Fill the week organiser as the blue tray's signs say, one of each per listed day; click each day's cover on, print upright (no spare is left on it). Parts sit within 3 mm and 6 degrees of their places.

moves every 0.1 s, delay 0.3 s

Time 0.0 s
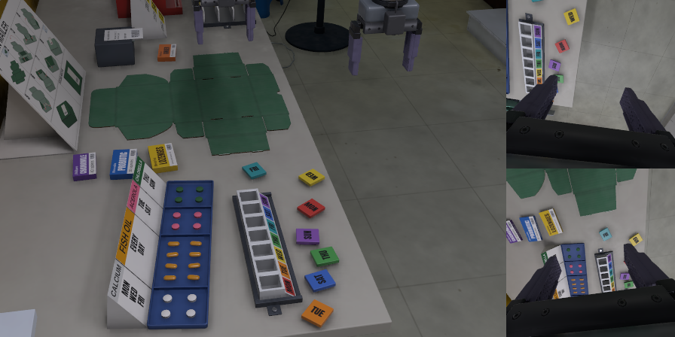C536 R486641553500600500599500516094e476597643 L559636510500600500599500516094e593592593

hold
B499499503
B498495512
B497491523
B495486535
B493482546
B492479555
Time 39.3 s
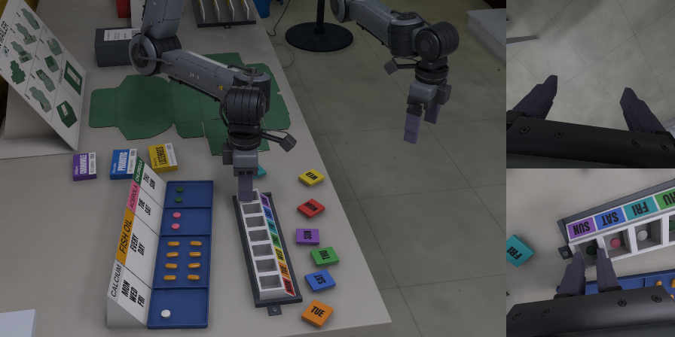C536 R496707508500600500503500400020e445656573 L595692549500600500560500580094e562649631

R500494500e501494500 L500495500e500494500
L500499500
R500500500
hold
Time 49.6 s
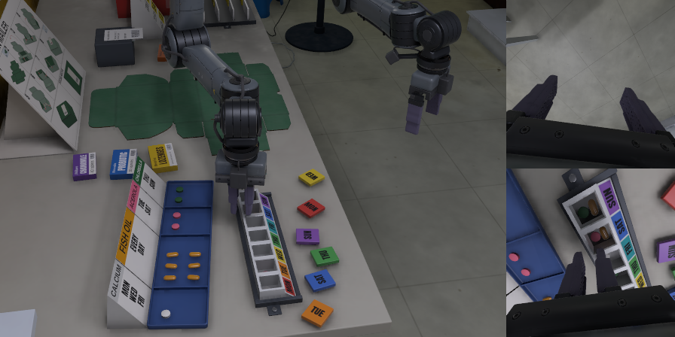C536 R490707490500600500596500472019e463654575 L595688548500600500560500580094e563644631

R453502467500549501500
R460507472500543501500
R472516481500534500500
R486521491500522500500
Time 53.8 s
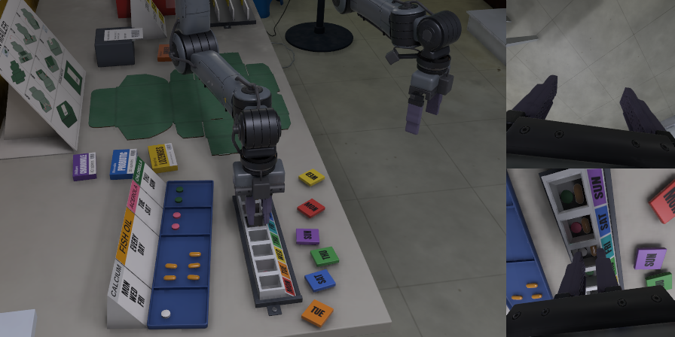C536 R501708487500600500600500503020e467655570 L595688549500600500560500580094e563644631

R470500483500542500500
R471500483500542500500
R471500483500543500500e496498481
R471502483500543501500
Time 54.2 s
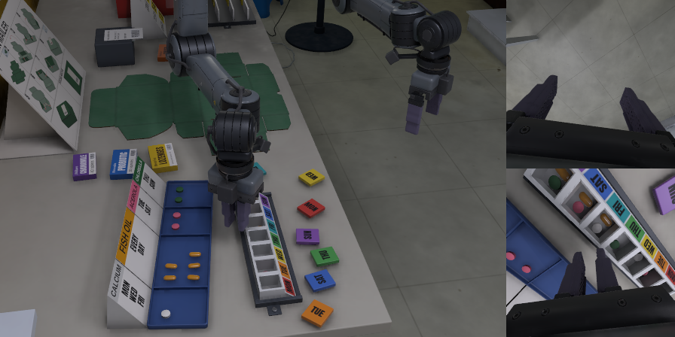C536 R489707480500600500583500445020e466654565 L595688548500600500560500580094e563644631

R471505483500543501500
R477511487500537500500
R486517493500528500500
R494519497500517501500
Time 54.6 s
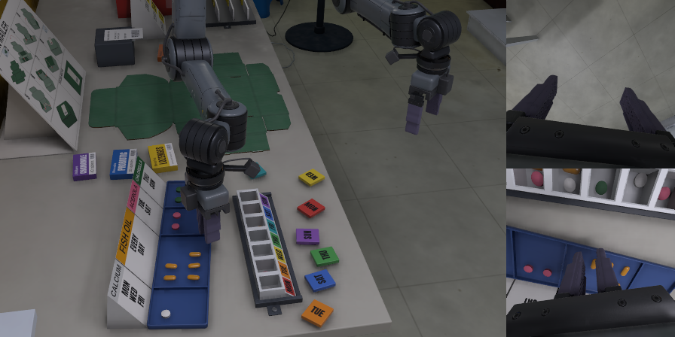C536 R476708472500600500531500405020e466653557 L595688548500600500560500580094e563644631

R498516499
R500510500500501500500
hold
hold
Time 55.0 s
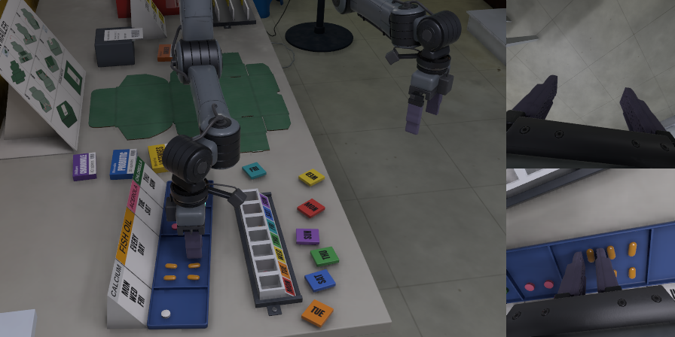C536 R472715470500600500503500400020e472653554 L595688548500600500560500580094e563644631

hold
R500500500500500500490
hold
hold
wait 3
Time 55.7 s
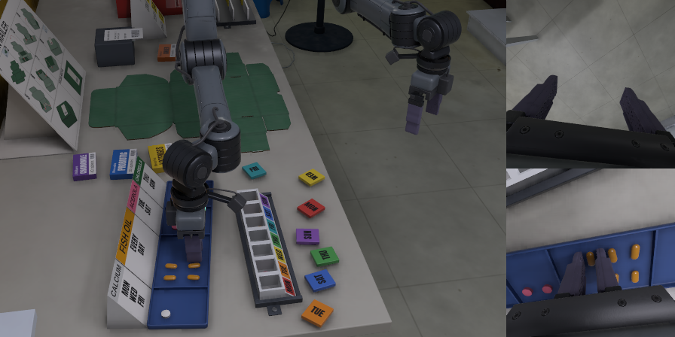C536 R472716470500600500503500400020e473653554 L595688548500600500560500580094e563644631

R501493500500495500497
R502482500500487500500
R508478502500476500500
R520481506500464500500
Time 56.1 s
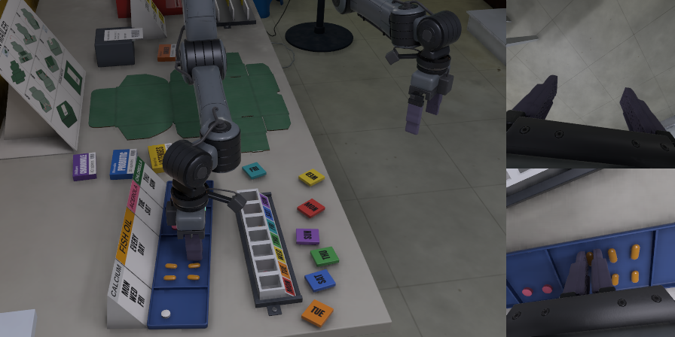C536 R472716470500600500504500400010e472653554 L595688548500600500560500580094e563644631

R529488508500457500500
R532495508500456500500
R533498508500456499500
R534500508500456499500
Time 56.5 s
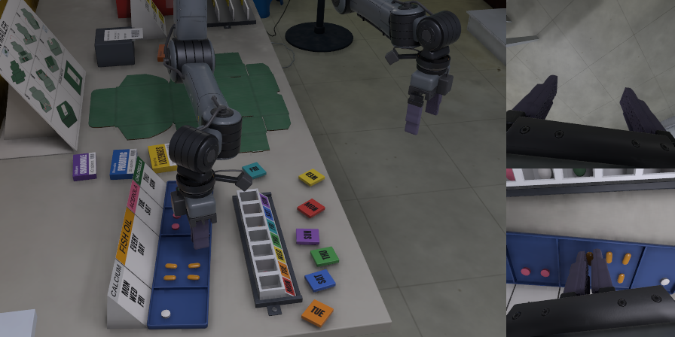C536 R478707472500600500546500411010e466653557 L595688548500600500560500580094e563644631

R534501507500456500500
R534501506500456500500
R529503505500461500500
R522507504500470499500
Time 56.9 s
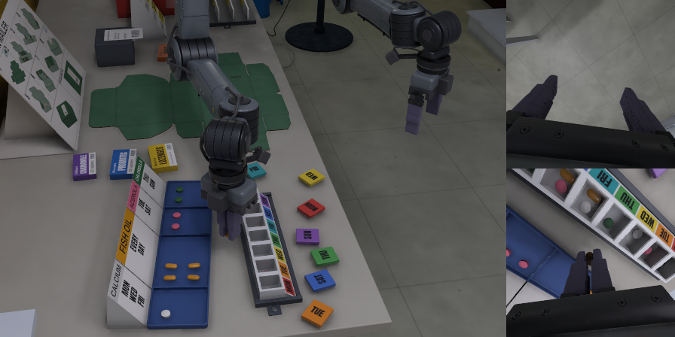C536 R493706476500600500592500460010e469654560 L595688548500600500560500580094e563644631

R513507503500481499500
R506504501500492500500
R501501500
hold
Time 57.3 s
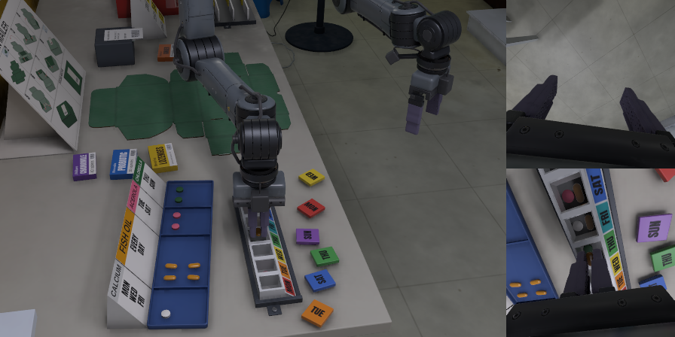C536 R505708478500600500599500513010e472654561 L595688548500600500560500580094e563644631

hold
R500500500500500500509
hold
hold
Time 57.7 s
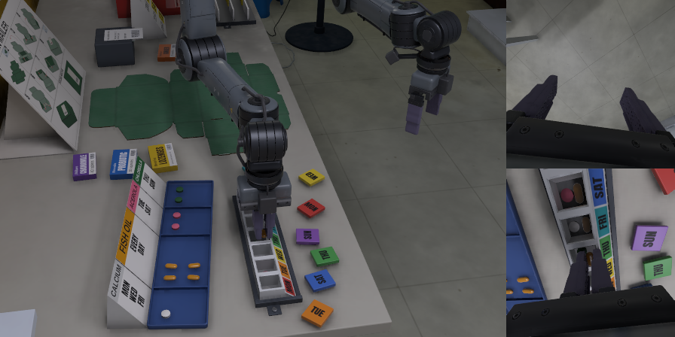C536 R506709478500600500599500516010e472654561 L595688548500600500560500580094e563644631

hold
hold
hold
R494497498500508500500
R484493493500522500500
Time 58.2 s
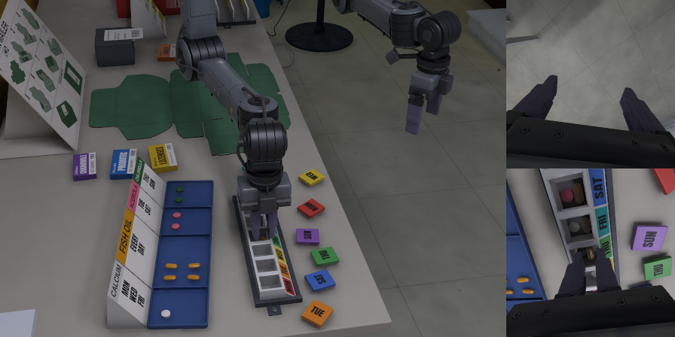C536 R506709478500600500599500517019e472654561 L595688548500600500560500580094e563644631

R474493488500534500500
R467496484500542500500
R464499483500547500500
R464500483500548500500
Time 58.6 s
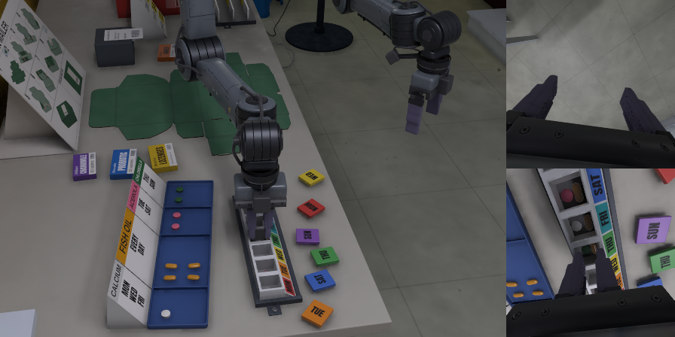C536 R499707475500600500599500486019e471654559 L595688548500600500560500580094e563644631

R464501483500548500500
R463503483500548500500
R468508485500543501500
R478516490500535501500
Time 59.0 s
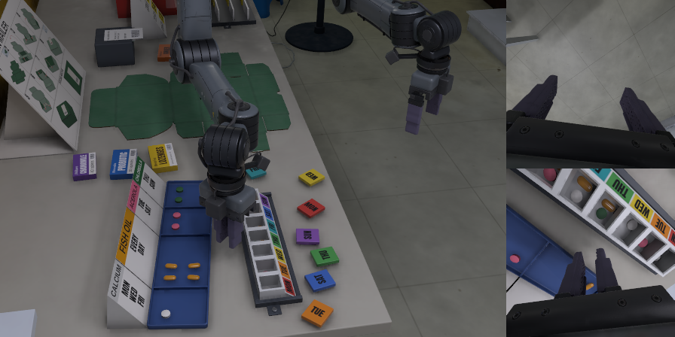C536 R485707468500600500571500430019e469653553 L595688548500600500560500580094e563644631

R488520495500523500500
R497518499500510500500
R500512500
R500505500
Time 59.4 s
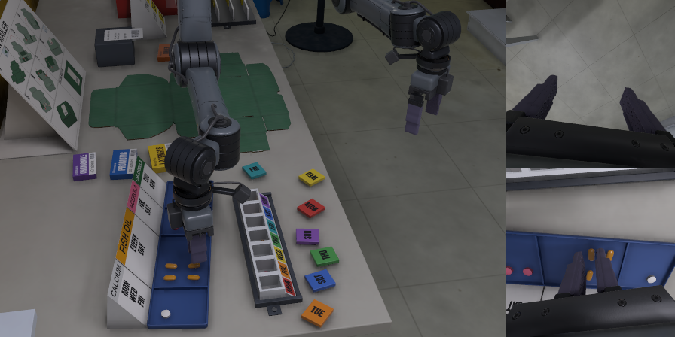C536 R473712462500600500519500402019e473651547 L595688548500600500560500580094e563644631

hold
hold
hold
R500500500500500500490
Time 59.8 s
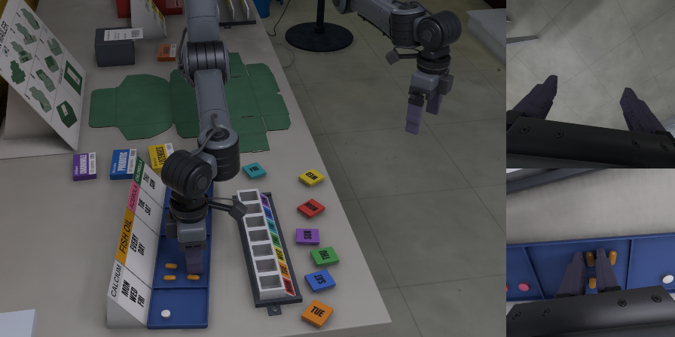C536 R473716462500600500514500401019e476651547 L595688548500600500560500580094e563644631

hold
hold
hold
R501494500500495500500
R502483500500488500500
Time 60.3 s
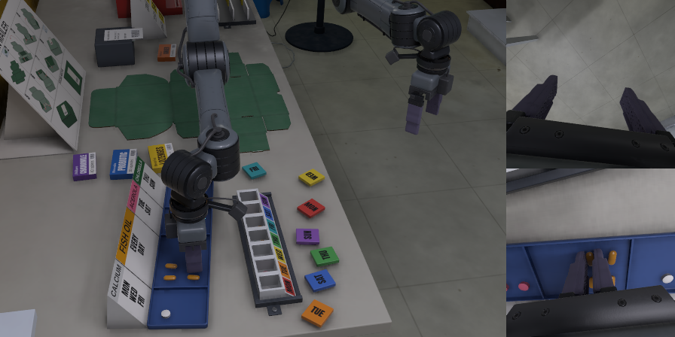C536 R473716462500600500514500401011e476651547 L595688548500600500560500580094e563644631

R509478501500478500500
R521480502500467500500
R531487504500460500500
R535494505500458500500
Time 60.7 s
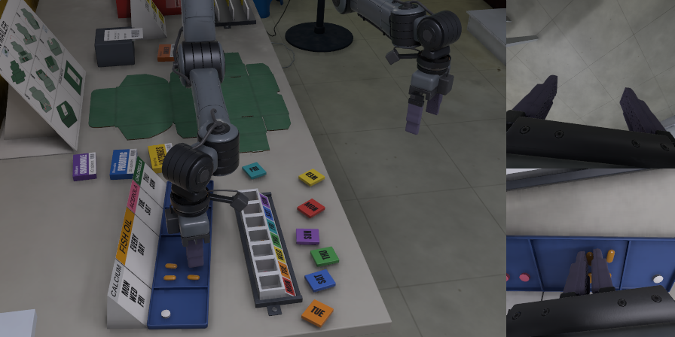C536 R474710463500600500532500405011e471652548 L595688548500600500560500580094e563644631

R535499506501458500500
R535500505501458499500
R536500505500458499500
R536501505500458499500
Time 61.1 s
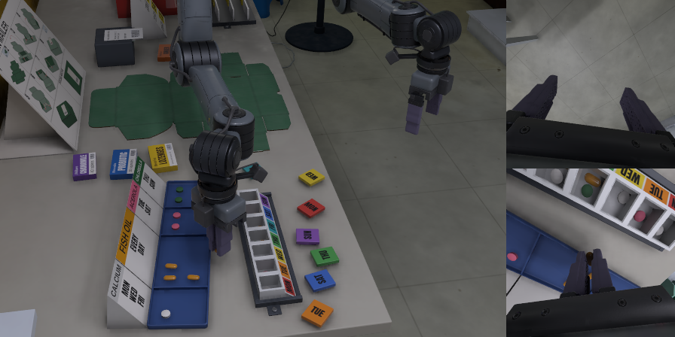C536 R489706465499600500582501443011e471652551 L595688548500600500560500580094e563644631

R531504505500463500500
R522507503500473500500
R512507502500484499500
R505503501500493499500
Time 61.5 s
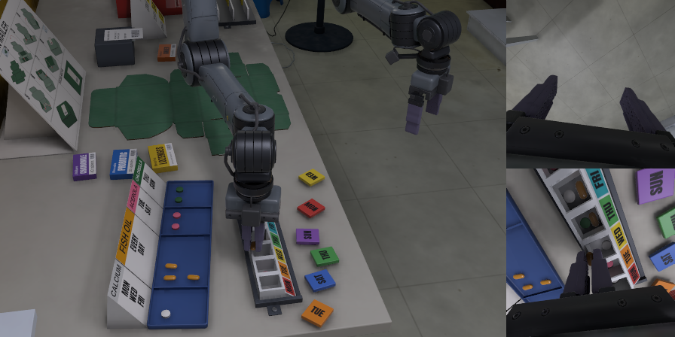C536 R504707467500600500600500502011e475652552 L595688548500600500560500580094e563644631

R501501500
hold
hold
R500500500500501500509
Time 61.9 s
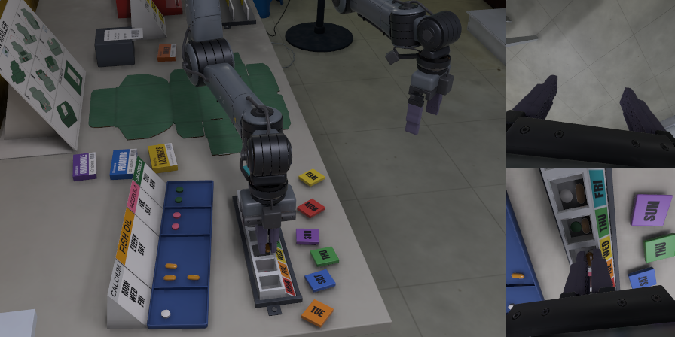C536 R507709467500600500599500517011e477652552 L595688548500600500560500580094e563644631

hold
hold
hold
R495498498500507500500
R486494495500521500500
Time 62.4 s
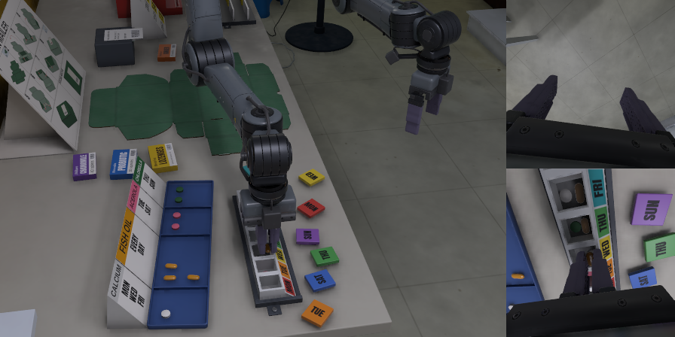C536 R507709467500600500599500516020e477652552 L595688548500600500560500580094e563644631

R477493492500533500500
R472496490500540500500
R469498489500544501500
R469499488500545501500
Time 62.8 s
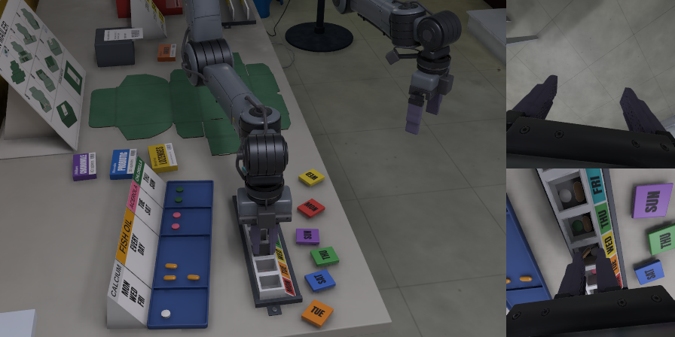C536 R503707466500600500600500495020e475652551 L595688548500600500560500580094e563644631

R469500488500545500500
R469500488500545500500
R469502489500544500500
R469504488500544501500
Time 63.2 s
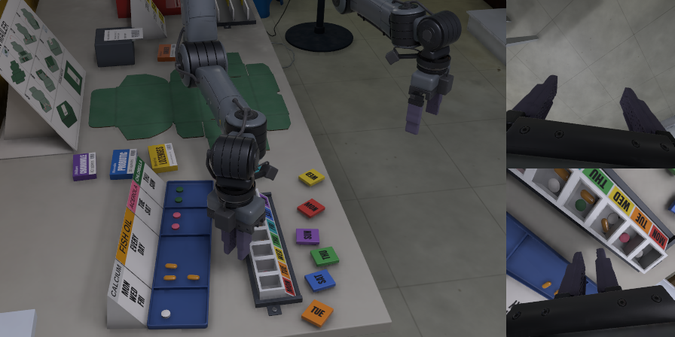C536 R490706461500600500575500434020e473651546 L595688548500600500560500580094e563644631

R474509490500540501500
R483516494500532500500
R492519498500521500500
R498517500
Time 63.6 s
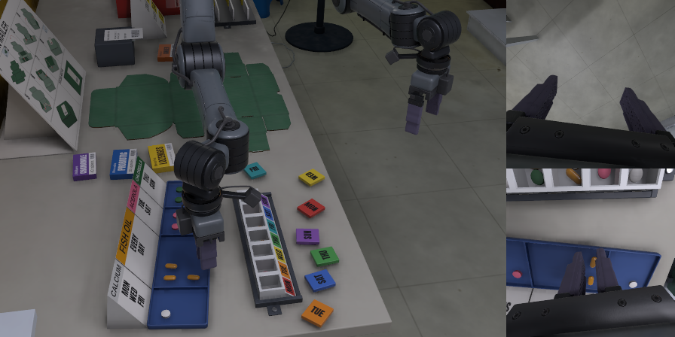C536 R476708456500600500516500401020e474649540 L595688548500600500560500580094e563644631

R500511500
R500505500
hold
R500500500500500500500
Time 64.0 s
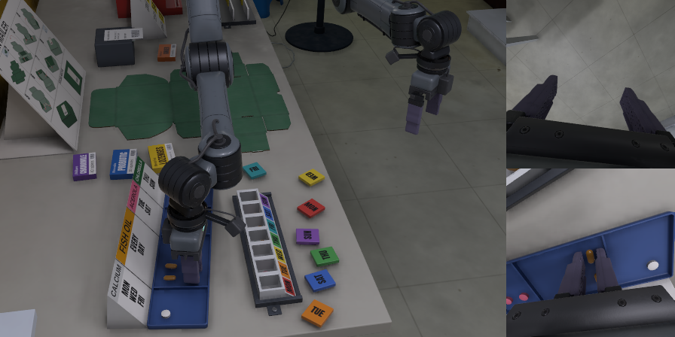C536 R473715455500600500490500400020e479647538 L595688548500600500560500580094e563644631

R500500500
R500500500500500500490
hold
hold
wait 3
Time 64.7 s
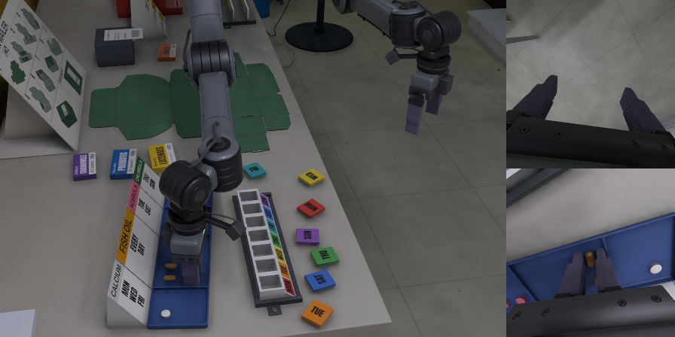C536 R473716455500600500491500400020e479647538 L595688548500600500560500580094e563644631

R501493500500495500497
R503481499500486500500
R511477500500474500500
R522481500500461500500
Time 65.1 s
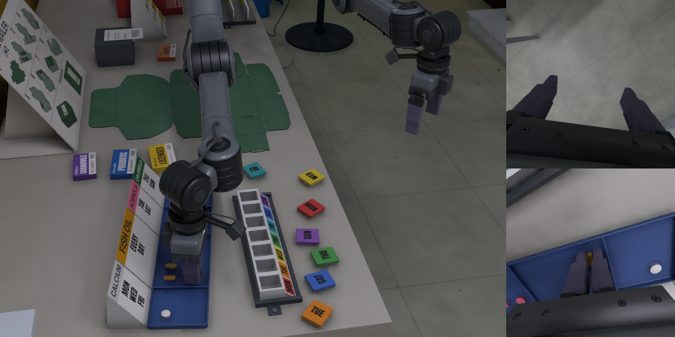C536 R473716455500600500492500400010e478648538 L595688548500600500560500580094e563644631

R531489501500454500500
R535495501500453500500
R536499502500453500500
R536499502500454499500
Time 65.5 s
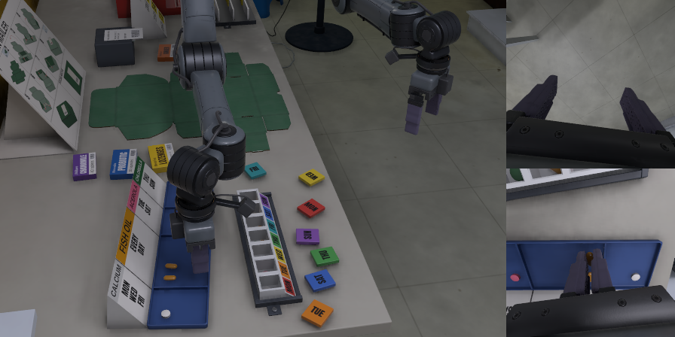C536 R480707454500600500538500407010e474649541 L595688548500600500560500580094e563644631

R536500503500454499500
R536501503500453500500
R531504503500458500500
R525507503500466499500
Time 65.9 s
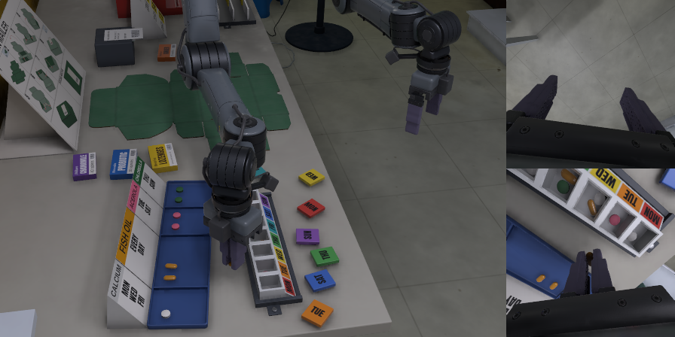C536 R496706455500600500590500456010e477649543 L595688548500600500560500580094e563644631

R515507502500479499500
R506504501500491500500
hold
hold
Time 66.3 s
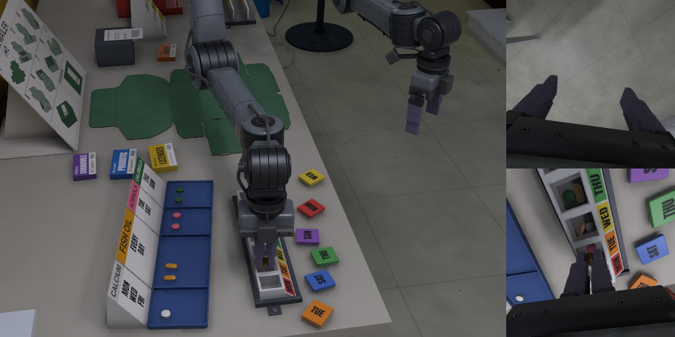C536 R508708457500600500599500513010e480649543 L595688548500600500560500580094e563644631

hold
R500500500500501500509
hold
hold
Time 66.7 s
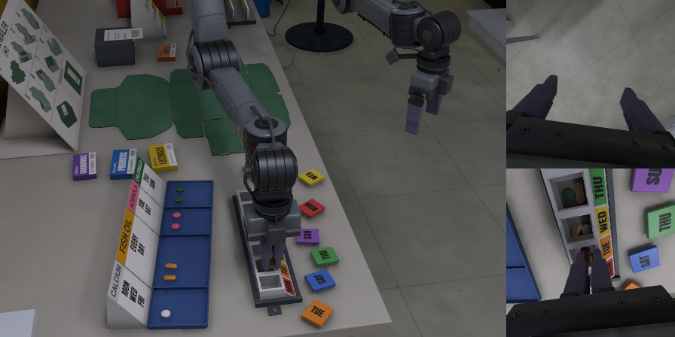C536 R509709457500600500599500517010e481649543 L595688548500600500560500580094e563644631

hold
hold
hold
R494498500500506500500
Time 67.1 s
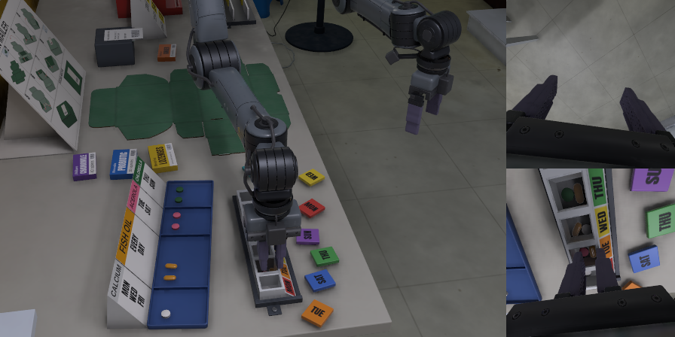C536 R509709457500600500599500516019e481649543 L595688548500600500560500580094e563644631

R484494499500517500500
R471493499500529500500
R461496498500538500500
R457499498500543500500
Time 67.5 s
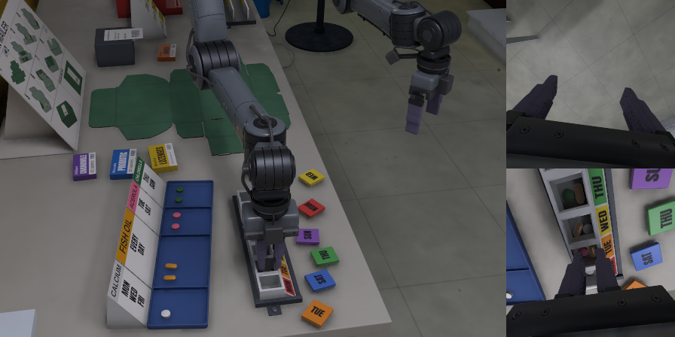C536 R506708457500600500600500504019e479649543 L595688548500600500560500580094e563644631

R456500497500545500500
R456500497500544500500
R455500497500544500500
R456501498501544500500
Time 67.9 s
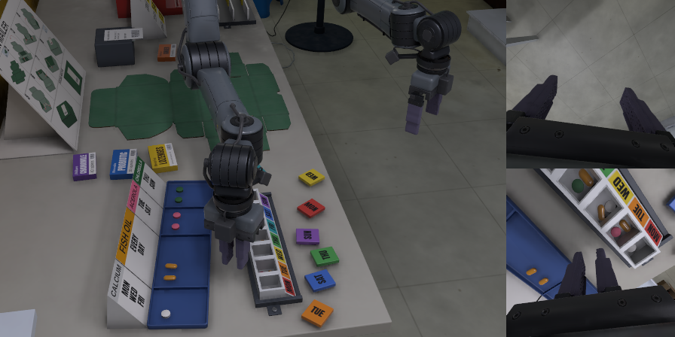C536 R488707456500600500583500444019e475650543 L595688548500600500560500580094e563644631

R456504498501544501500
R464510498500538501500
R479517499500528500500
R492519500500516500500
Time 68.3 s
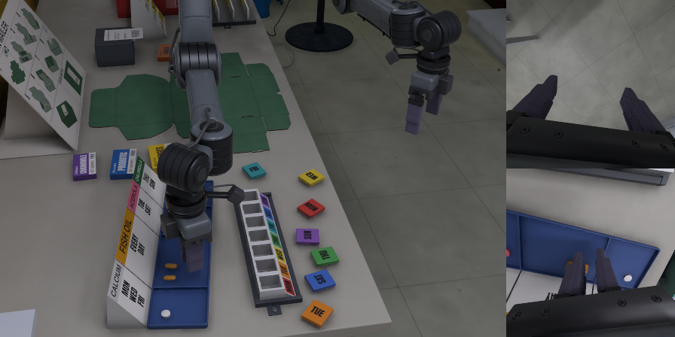C536 R468707455500600500529500404019e471649540 L595688548500600500560500580094e563644631

R498516500500506501500
R499511500
hold
hold
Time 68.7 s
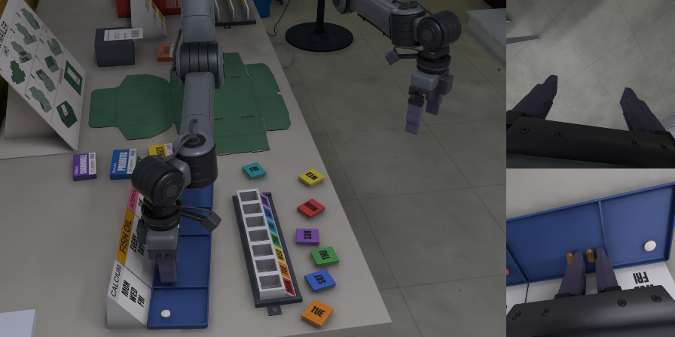C536 R462715454500600500500500400019e474648538 L595688548500600500560500580094e563644631

hold
hold
R501500500500500500490
hold
hold
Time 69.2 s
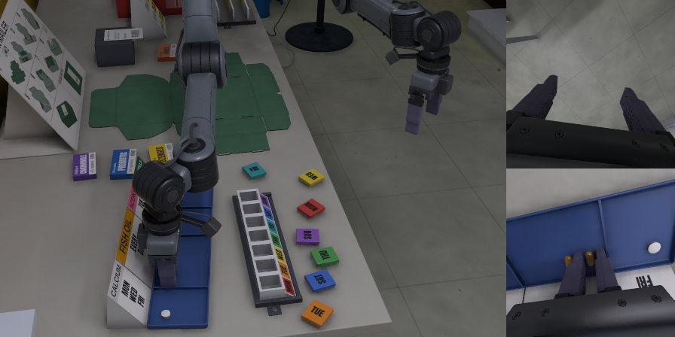C536 R462716454500600500501500400019e475648538 L595688548500600500560500580094e563644631

hold
hold
hold
R500498499500499500500
R502487498500492500500
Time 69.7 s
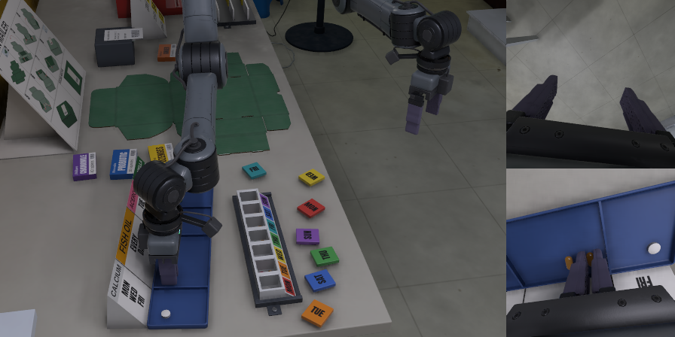C536 R462716454500600500501500400011e475648538 L595688548500600500560500580094e563644631

R507476497500483500500
R522478493500471500500
R537485488500460500500
R547493486500454499500
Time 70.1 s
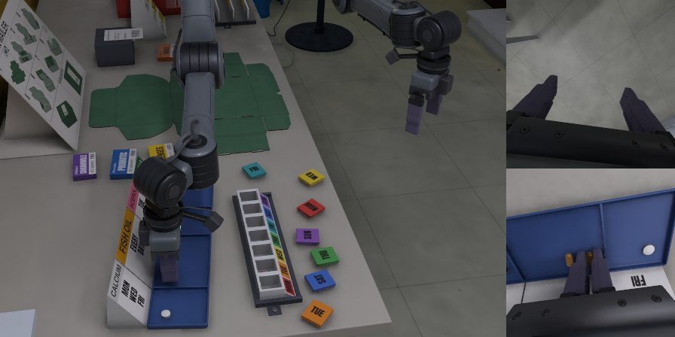C536 R463710454500600500514500401011e472648538 L595688548500600500560500580094e563644631

R549498488500453499500
R550500491500453500500
R550500493500453500500
R550500495500454499500
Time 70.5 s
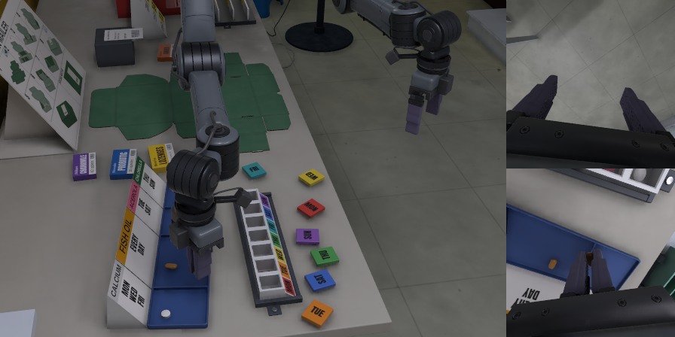C536 R482706448500600500572500431011e475647536 L595688548500600500560500580094e563644631

R548501498500456499500
R537505500500465499500
R524508501500477499500
R511506501500489500500
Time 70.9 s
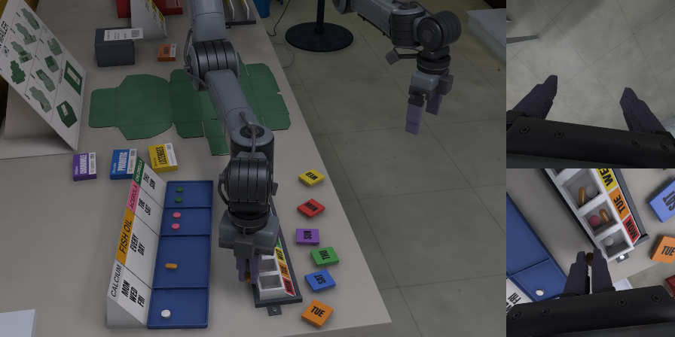C536 R504707446500600500600500495011e482645533 L595688548500600500560500580094e563644631

R503503501500497500500
hold
hold
R500500500500500500540
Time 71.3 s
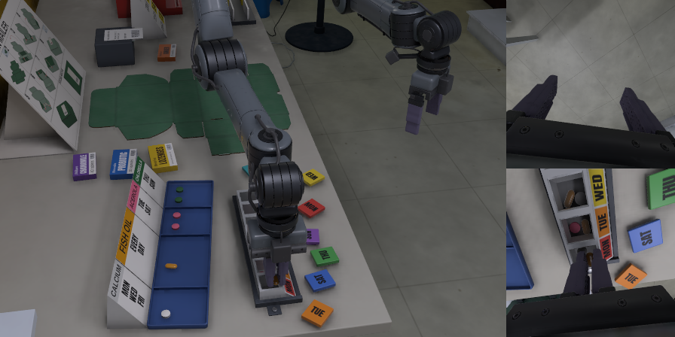C536 R511709446500600500599500517011e484644532 L595688548500600500560500580094e563644631

R500500500500500500540
R500500500500500500540
R499499500500501500540
R500500500500500500540
R500500500
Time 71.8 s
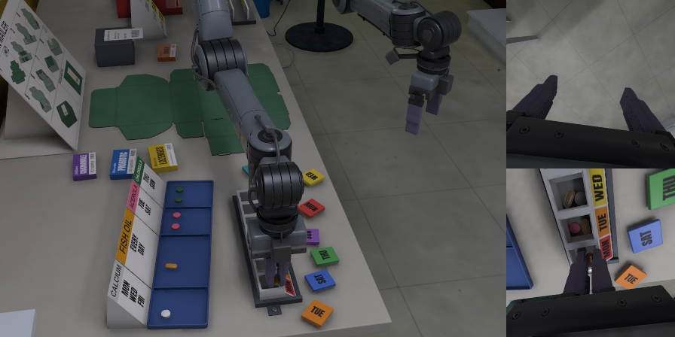C536 R511709446500600500599500517019e484644532 L595688548500600500560500580094e563644631

hold
hold
hold
hold
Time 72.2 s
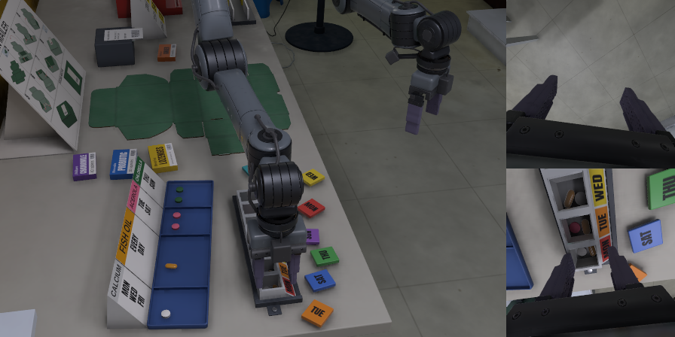C536 R511709446500600500599500517051e484644532 L595688548500600500560500580094e563644631

R500500502
R503496510500499500500
R506493522500496500500
R510495539500493500500
R513498552500491500500
